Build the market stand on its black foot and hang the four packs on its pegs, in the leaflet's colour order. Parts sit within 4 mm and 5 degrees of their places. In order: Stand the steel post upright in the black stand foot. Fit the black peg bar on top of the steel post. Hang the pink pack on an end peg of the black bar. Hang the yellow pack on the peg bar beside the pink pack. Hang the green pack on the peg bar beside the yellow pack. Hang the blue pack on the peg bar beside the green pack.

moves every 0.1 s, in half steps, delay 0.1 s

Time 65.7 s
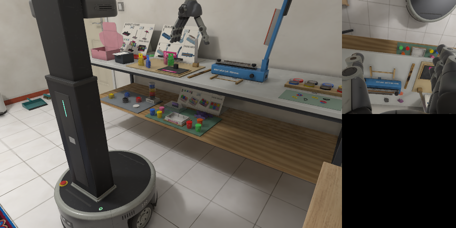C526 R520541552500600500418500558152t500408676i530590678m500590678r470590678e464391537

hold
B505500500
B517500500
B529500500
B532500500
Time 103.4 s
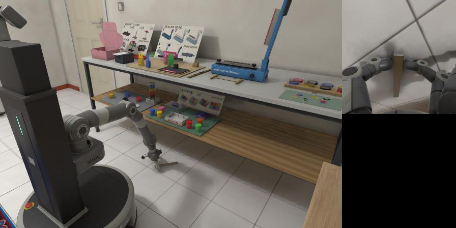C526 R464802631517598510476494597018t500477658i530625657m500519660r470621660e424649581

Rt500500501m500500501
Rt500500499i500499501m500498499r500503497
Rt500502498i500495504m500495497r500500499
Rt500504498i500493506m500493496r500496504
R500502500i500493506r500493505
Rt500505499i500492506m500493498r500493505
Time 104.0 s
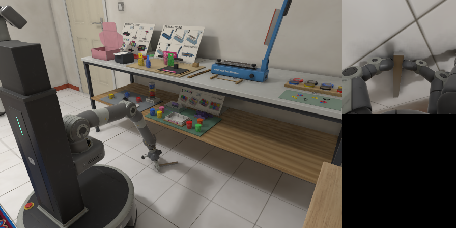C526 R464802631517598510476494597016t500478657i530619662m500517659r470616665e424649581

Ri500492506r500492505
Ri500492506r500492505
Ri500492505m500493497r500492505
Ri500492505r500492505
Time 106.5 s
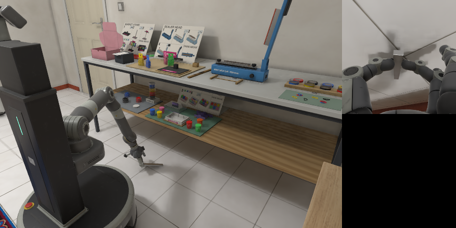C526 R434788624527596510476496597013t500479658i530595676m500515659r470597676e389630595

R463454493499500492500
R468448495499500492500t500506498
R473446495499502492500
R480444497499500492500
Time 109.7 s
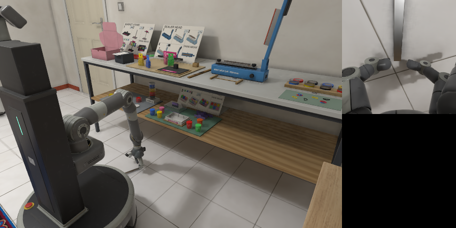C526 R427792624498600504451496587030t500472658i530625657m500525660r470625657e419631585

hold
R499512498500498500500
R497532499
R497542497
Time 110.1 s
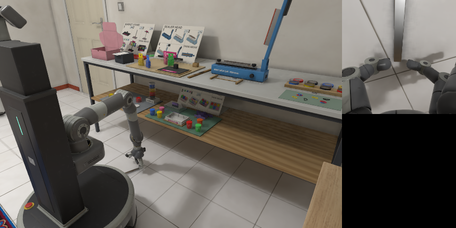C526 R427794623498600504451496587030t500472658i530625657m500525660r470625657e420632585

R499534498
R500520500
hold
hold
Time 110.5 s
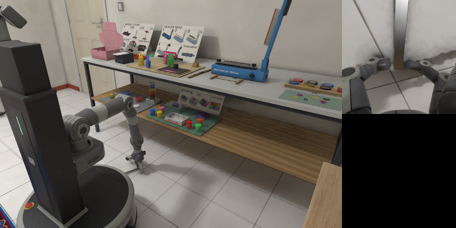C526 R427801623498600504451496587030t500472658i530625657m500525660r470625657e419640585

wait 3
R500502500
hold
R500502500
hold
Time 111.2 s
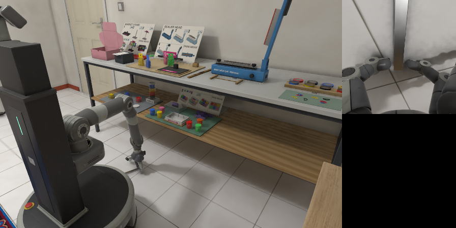C526 R427801623498600504451496587030t500472658i530625657m500525660r470625657e419640585

hold
Rt500503500m500499500
Rt500507500m500495500
hold
Rm500495500
Rm500495500
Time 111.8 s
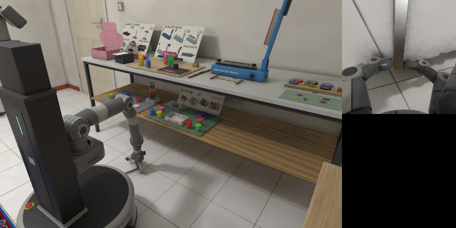C526 R427801623498600504451496587022t500477658i530625657m500522660r470625657e419640585

Rt500502500m500495500
Rt500503500m500495500
Rt500499499m500499499
R500502500t500501498i500498502m500496497r500497503
Rt500502497i500493506m500493496r500493506
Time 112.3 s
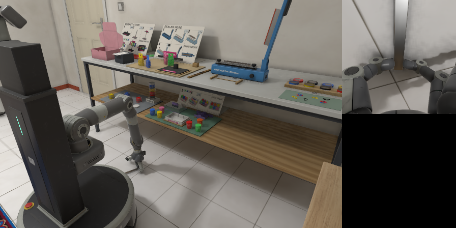C526 R427801623498600504451496587016t500478658i530625657m500518660r470625657e419640585

Rt500503498r500493506
Rt500504498i500492507m500493497r500492506
Rt500505499i500492506r500492506
Ri500492506r500492506
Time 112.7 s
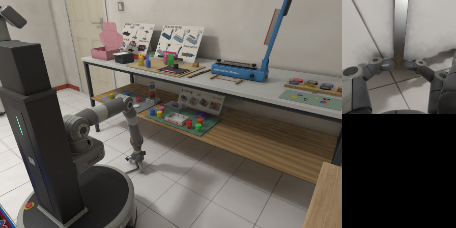C526 R427801623498600504451496587014t500479657i530618663m500516659r470618663e419640585

R500502500i500492506r500492505
Ri500492505r500492505
Rt500504498i500495503r500492505
Rt500502499i500500499m500496499r500493504
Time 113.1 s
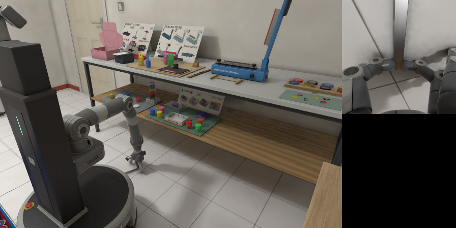C526 R427801623498600504451496587014t500479657i530609669m500516659r470608669e419640585

Ri500499500r500497502
R501502497r500499500
hold
hold
R499498498t500503499r500501500
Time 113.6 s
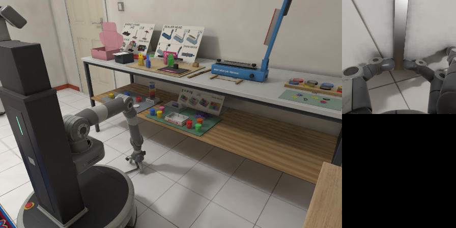C526 R427801623498600504451495587014t500479658i530607670m500517660r470607670e420640585

R499490498
R500484500
R500482500t500503499m500496499r500501499
R497482499t500504499i500499501m500495498
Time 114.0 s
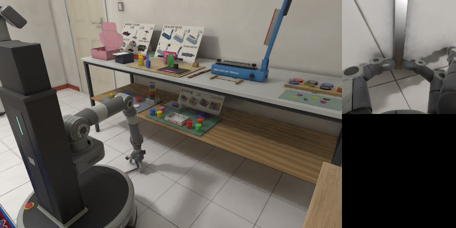C526 R427799623498600504451495587013t500480658i530607670m500516660r470608670e419638585

R497480499t500504498i500496502m500494497r500499500
R497478499t500505498i500495503m500492497r500495503
R495478498i500494503m500492496r500493504
R492466497i500494503r500492504
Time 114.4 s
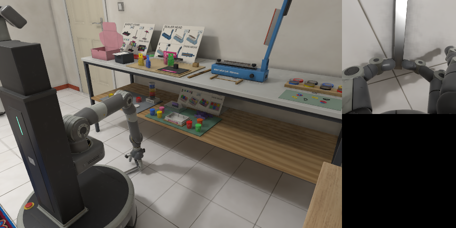C526 R426794623498600504451495587012t500480658i530603673m500516660r470604672e419632585

R486450492i500494503m500492496r500494503
R481442490i500494503r500494503
R478444487
R475446486
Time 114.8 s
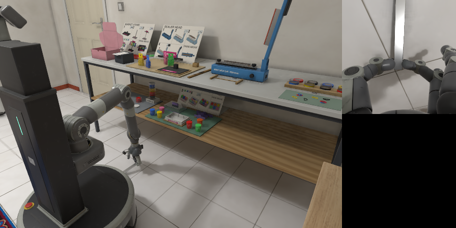C526 R423783621498600504451495587012t500480658i530597676m500516660r470598675e417623585

R470448483
R466450483
R462454480
R461456476r500498500
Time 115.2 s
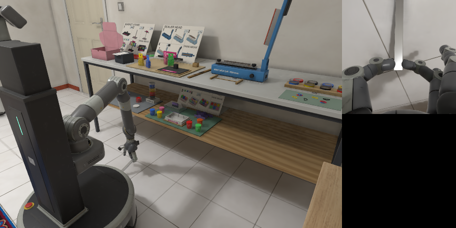C526 R415771616498600504451495587012t500480658i530595676m500516660r470596676e411607584

R457460476
R454464475
R452470475496500500500
R451474473
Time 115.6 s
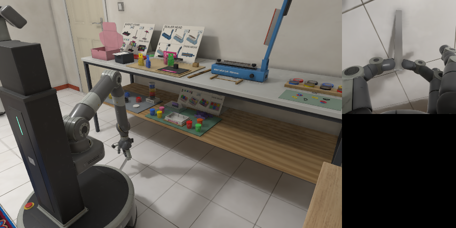C526 R406763611498600504451496587012t500480658i530595676m500516660r470594676e406600583

R448478470
R447482469497498499500
R446486471
R451488473497500499500
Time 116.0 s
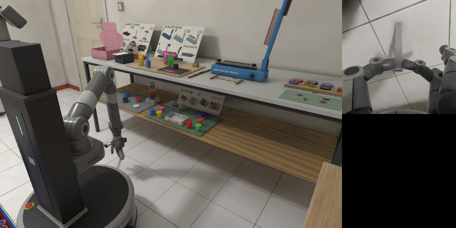C526 R393759604499600502450498587012t500480658i530595676m500516660r470594676e393592584

R462486478t500504498m500494497
R474478486496500500500t500503499i500504498m500496498r500505498
R489466493i500507496r500508497
R498470501497500499500i500507496m500495497r500508497
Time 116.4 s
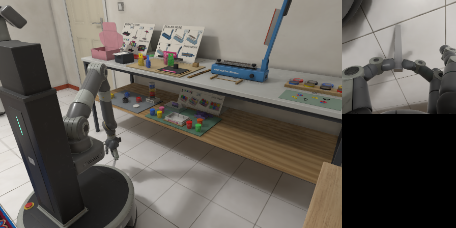C526 R387755601500600500450500587012t500480658i530597676m500516660r470596675e387589583

R500486500t500504498i500504498m500494497r500504498
Ri500499501r500498501
Rt500505497i500496502m500493496r500496502
Ri500494503m500492496r500495502
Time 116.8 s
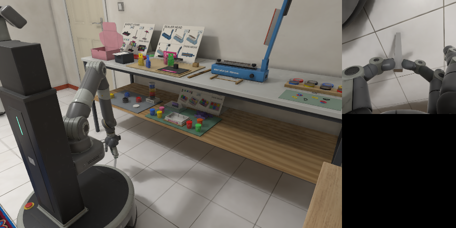C526 R387752601500600499450501587012t500480658i530600674m500516660r470600674e386586581

Rm500493496r500495502
Rt500504498i500497502m500494497
Ri500499501
Rt500503498i500501500r500501500
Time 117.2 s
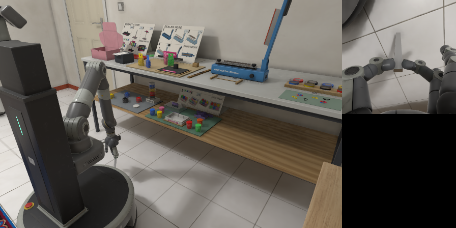C526 R387752601500600499450501587012t500480658i530596676m500516660r470596675e386586581

Ri500502499m500495497r500503499
Ri500503498r500504498
Ri500504498r500504498
Ri500504497m500495498r500504498
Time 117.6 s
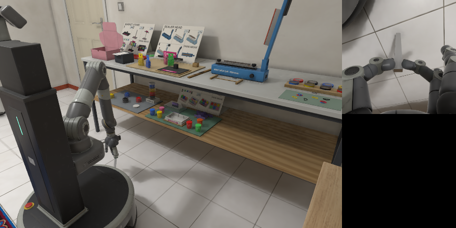C526 R387752601500600499450501587012t500480658i530599674m500516660r470599674e386586581

Ri500504498
Ri500503498r500503499
Ri500503499r500502499
Ri500502499r500502499
hold
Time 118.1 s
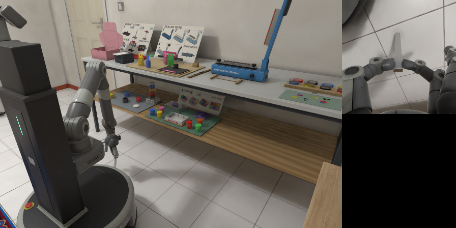C526 R387752601500600499450501587012t500480658i530604672m500516661r470604672e386586581

Rt500506497i500502498m500490495r500503498
Rt500511494i500501499m500483490r500501499
Rt500514492i500497502m500479486r500497501
Ri500494504r500494503
Rt500515491i500492504m500478486r500493504
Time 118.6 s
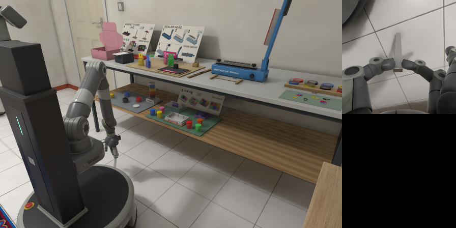C526 R387752601500600499450501587012t500480659i530604672m500515660r470603672e386586581

Rr500494503
Ri500496502r500495502
hold
hold
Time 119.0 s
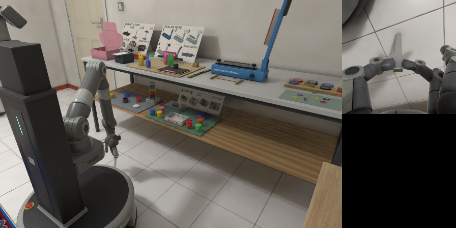C526 R387752601500600499450501587012t500480659i530597676m500515660r470595676e386586581

R500502500503500497500i500498501r500499501
R500502500505500492500
R497504499506500487500
R498504501507500485500
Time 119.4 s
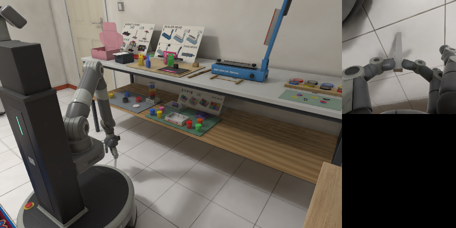C526 R388752601504600502450501587012t500480659i530595676m500515660r470595676e382586582

R499506498507500485500
R499506498508500486500
R500508500508500488500
R501512502505498492500
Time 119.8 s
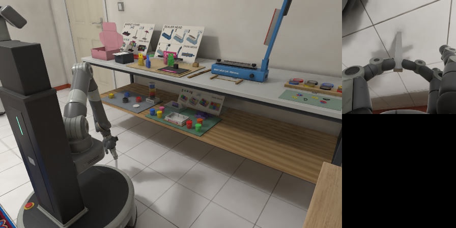C526 R387754601514599507451501587012t500480659i530595676m500515660r470594676e365588583

R500512500
R500506500501500497500
hold
hold
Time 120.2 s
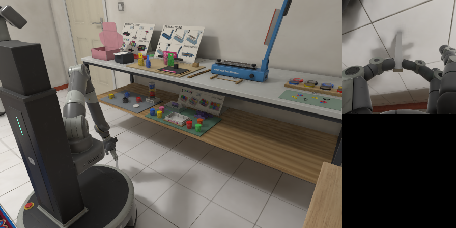C526 R388756601517598509450501587012t500480659i530595676m500515660r470594677e359591584

hold
R497500499
R495500498501500497500
R495500498500500496500
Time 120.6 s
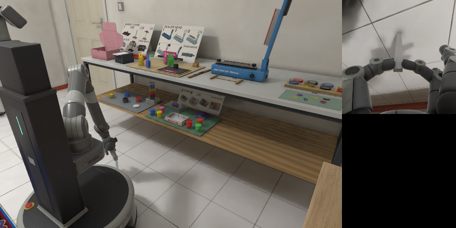C526 R387756601518598509450501587012t500480659i530595676m500515660r470594677e358591584

R497500497
R497500499501500497500
hold
hold
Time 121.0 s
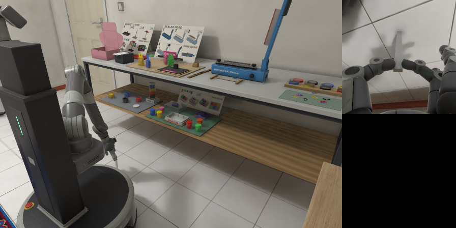C526 R387756600520597510450501587012t500480659i530595676m500515660r470594677e353592583

hold
hold
R500502500t500512493i500499500m500482490
R499504498t500509494m500486492
R497504499t500508496m500488494
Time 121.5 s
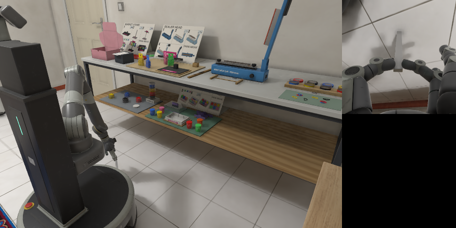C526 R387756600520597510450501587012t500480659i530595676m500515660r470594677e353593583

R497504499t500507496m500490495
Rt500506497m500491496
R499504498t500505497m500492497
Rm500493497
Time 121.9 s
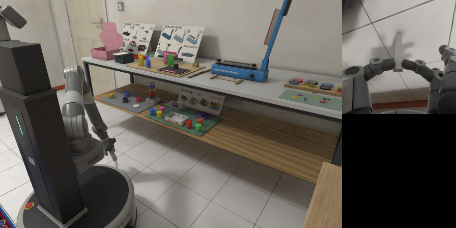C526 R386756600520597510450501587012t500480658i530594676m500516661r470594677e352593583

Rt500504498i500501499r500501499
Ri500503499m500494497r500502499
Ri500505498r500504498
R500500500i500505498r500505498
Ri500504498r500505498
Ri500503498r500504498
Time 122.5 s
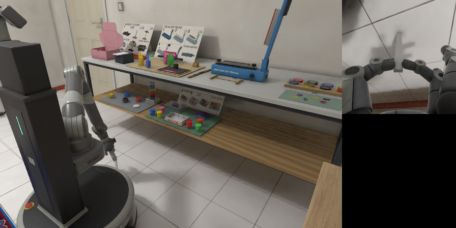C526 R386756600520597510450501587012t500480658i530598675m500516661r470598675e352593583

Ri500503499
Rt500503499m500495498
Rt500501499i500499500m500498499
Rt500499500i500498501m500501500r500499501
Rt500498500m500502500
Rt500496500m500504500
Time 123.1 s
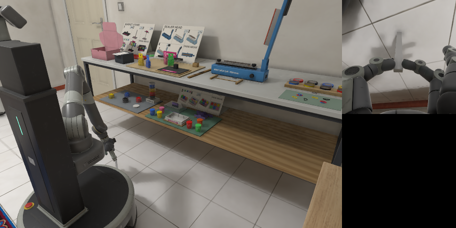C526 R386756600520597510450501587012t500480658i530600674m500516661r470602673e352593583

Rt500491500i500509495m500510500r500508495
Rt500491500i500516490m500510499r500515490
Ri500516489r500516489
Ri500514489r500515489
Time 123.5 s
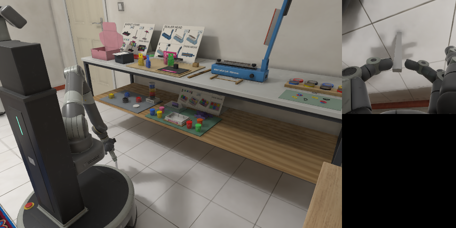C526 R386756600520597510450501587027t500473658i530608670m500524661r470607670e352593583

Ri500510492r500510492
Rr500507494
Ri500504497r500504497
hold
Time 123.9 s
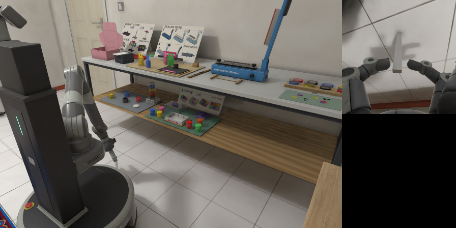C526 R386756600520597510450501587034t500470658i530623658m500527660r470623658e352593583

Rr500501499
hold
hold
R505506502497500510500
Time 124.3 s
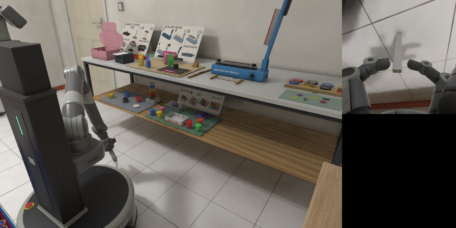C526 R386756600520597510450501587034t500470658i530624657m500527660r470624657e352593583

R510512503494498517500
R510512505493498520500
R509508507493498520500
R511508507493498520500
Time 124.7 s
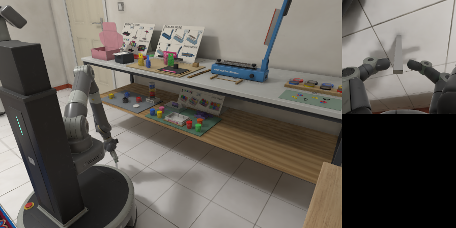C526 R387759601511599506449500586034t500470658i530624657m500527660r470624657e369592585

R511506507494498519500
hold
R503500501500500504500
hold
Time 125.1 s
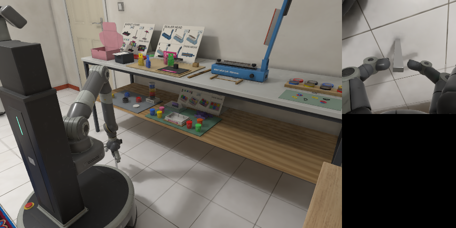C526 R389760602499600502448498585034t500470658i530624657m500527660r470624657e389593585

hold
Rt500505500m500496500
Rm500495500
Rt500505500
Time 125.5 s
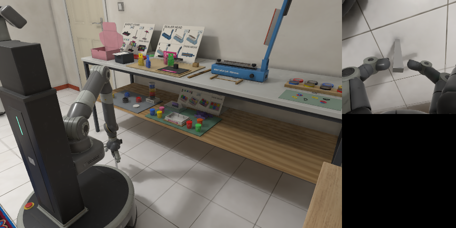C526 R389760602499600502448497585031t500471658i530624657m500526660r470624657e390593585

Rt500504500m500495500
Rm500495500
Rt500503499m500495500
Rt500503499m500495500
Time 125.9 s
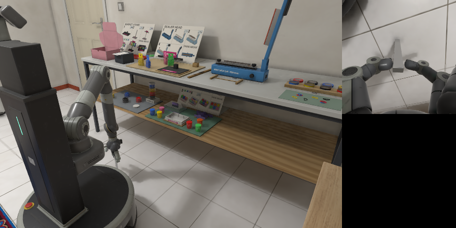C526 R389760602499600502448497585022t500475658i530624657m500521660r470624657e390593585

Rt500504499m500495500
Rt500501499m500497499r500500501
Rt500506496i500495504m500490494r500496503
Rt500510494i500493506m500482489r500493506
Rt500512493i500493506m500480488r500493506
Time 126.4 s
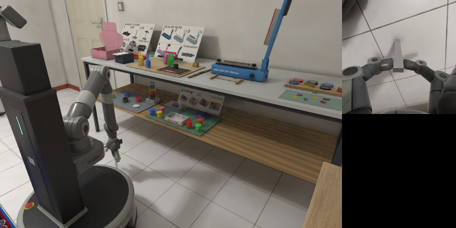C526 R389760602499600502448497585015t500478657i530622659m500516659r470622659e390593585

Rt500513494i500492506m500480489r500492506
R500500500i500492506r500492506
Ri500492506r500492506
Ri500492505r500492505
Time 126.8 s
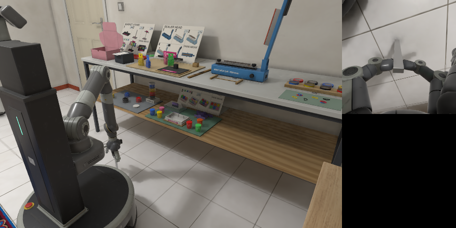C526 R389760602499600502448497585013t500479657i530614666m500516659r470614665e390593585

Ri500492505r500492505
R500496500i500493504r500492505
R500480500i500493504r500492505
R502462499i500494503r500492504
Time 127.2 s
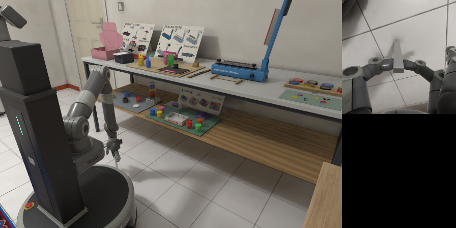C526 R389760602499600502448497585013t500479657i530605672m500516659r470605671e390593585

R511438500500498500500
R523420498i500496502
R534410494500496500500i500496502r500497501
R546412491498492501500
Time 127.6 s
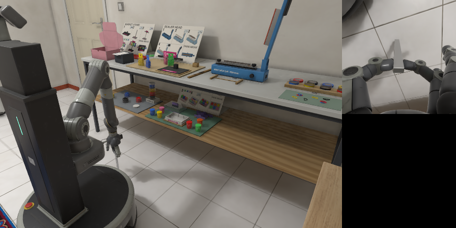C526 R392745601499600503447497585013t500479657i530598675m500516659r470597675e393577574

R556414490498492501500
R560418490498492501500
R564422489500492500500
R568426487500492500500
